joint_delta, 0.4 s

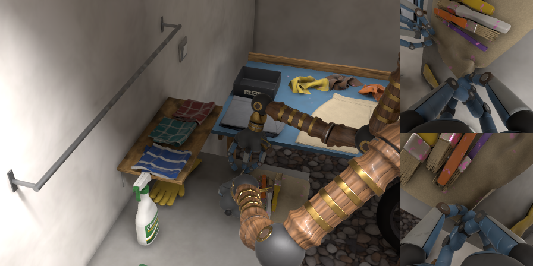R joints -26 7 43 90 13 -91 -18, 610 -269 928, 15 26 -95, 99 2 16, 23, tips 0 -10 175, -25 0 113, 0 33 179, 15 0 152. L joints 46 54 -121 97 41 -34 62, 589 -29 969, 26 -53 -81, -93 10 -37, 0, tips 0 5 175, -25 0 113, -1 -12 179, 15 0 152. Torso joints 665. Base. Camera 279 1205 2206, 27 -76 -59, -95 -32 -1

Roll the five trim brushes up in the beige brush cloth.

R507497499504494507475499t500500500i499500501m500500500r502500498 Lt500498498i499500500m501508495r503500498
